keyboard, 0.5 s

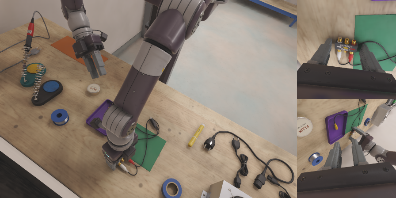R -100 455 428, 44 59 -68, 75 -66 -8, 28. L 9 569 173, 6 100 -7, 68 1 74, 68. Camera 588, 14 79 59, 98 -18 0

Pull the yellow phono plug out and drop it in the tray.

L> a1 r14 w1
